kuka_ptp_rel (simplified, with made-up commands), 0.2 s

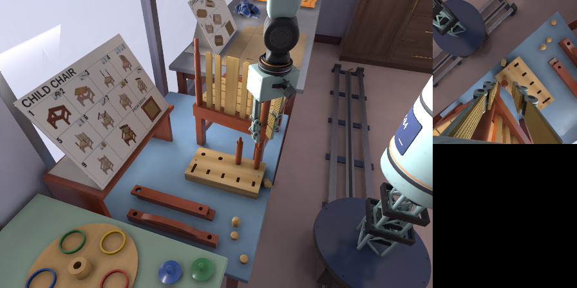R joints -10 48 135 0 -4 59, 551 95 223, 0 0 -100, 75 67 0, 41. Torso joints 226. Base. Camera 479 778 819, 24 -68 -70, -94 -33 0

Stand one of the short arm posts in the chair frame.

PTP_REL {A1 -0.94, A2 0.20, A3 1.54, A4 7.63, A5 -3.96, A6 -3.52}
